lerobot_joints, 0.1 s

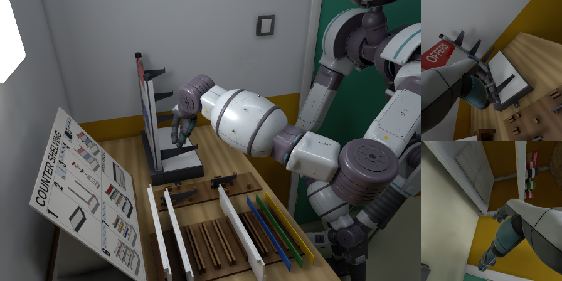R joints 50 0 -123 67 9 -109 109, 234 -2 364, -10 -67 -73, 98 -18 3, 119, tips 21 -14 152, 30 130 154, 6 130 154. L joints 94 41 -60 93 89 -63 -43, 805 86 1026, 27 -5 -96, -12 99 -9, 1, tips 22 -49 151, 33 -71 153, 9 -71 153. Torso joints 454. Base. Camera 838 1021 1534, -13 -87 -48, -99 16 -3
{"right_j1.pos": 50.0, "right_j2.pos": -0.3, "right_j3.pos": -122.6, "right_j4.pos": 66.7, "right_j5.pos": 9.2, "right_j6.pos": -109.2, "right_j7.pos": 108.5, "right_grip.pos": 100, "right_thumb_x.pos": 21.3, "right_thumb_y.pos": -13.6, "right_thumb_z.pos": 151.9, "right_index_x.pos": 29.9, "right_index_y.pos": 129.7, "right_index_z.pos": 153.6, "right_middle_x.pos": 5.8, "right_middle_y.pos": 130.3, "right_middle_z.pos": 154.5, "left_j1.pos": 93.8, "left_j2.pos": 40.8, "left_j3.pos": -60.5, "left_j4.pos": 93.3, "left_j5.pos": 89.0, "left_j6.pos": -63.3, "left_j7.pos": -43.3, "left_grip.pos": 1, "left_thumb_x.pos": 21.9, "left_thumb_y.pos": -49.4, "left_thumb_z.pos": 151.1, "left_index_x.pos": 33.0, "left_index_y.pos": -71.1, "left_index_z.pos": 153.2, "left_middle_x.pos": 9.0, "left_middle_y.pos": -71.3, "left_middle_z.pos": 153.1, "t1.pos": 454.1, "forward.pos": 0.0, "left.pos": 0.0, "turn_left.pos": 0.0}

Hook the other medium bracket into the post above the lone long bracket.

{"right_j1.pos": 50.0, "right_j2.pos": -0.4, "right_j3.pos": -122.6, "right_j4.pos": 66.5, "right_j5.pos": 9.3, "right_j6.pos": -109.0, "right_j7.pos": 108.5, "right_grip.pos": 100, "right_thumb_x.pos": 21.2, "right_thumb_y.pos": -13.5, "right_thumb_z.pos": 151.9, "right_index_x.pos": 30.0, "right_index_y.pos": 129.5, "right_index_z.pos": 153.6, "right_middle_x.pos": 5.7, "right_middle_y.pos": 130.2, "right_middle_z.pos": 154.5, "left_j1.pos": 91.9, "left_j2.pos": 43.6, "left_j3.pos": -60.3, "left_j4.pos": 92.1, "left_j5.pos": 91.2, "left_j6.pos": -61.7, "left_j7.pos": -48.5, "left_grip.pos": 0, "left_thumb_x.pos": 23.9, "left_thumb_y.pos": -64.4, "left_thumb_z.pos": 146.1, "left_index_x.pos": 32.0, "left_index_y.pos": -63.1, "left_index_z.pos": 151.2, "left_middle_x.pos": 8.0, "left_middle_y.pos": -64.3, "left_middle_z.pos": 150.1, "t1.pos": 454.5, "forward.pos": -0.1, "left.pos": 0.0, "turn_left.pos": 0.0}
